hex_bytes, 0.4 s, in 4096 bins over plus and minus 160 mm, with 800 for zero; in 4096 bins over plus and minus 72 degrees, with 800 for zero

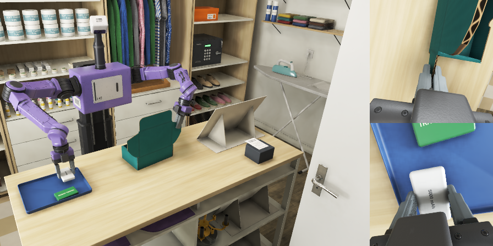R -539 880 1217, 7 99 -10, -81 0 -58, 55. L -13 737 1485, -25 95 -17, -66 -4 75, 7. Base. Camera 923, 2 44 90, 100 -4 0

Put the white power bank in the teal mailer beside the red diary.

8127FF730800800800905800800800800800800F31800800800
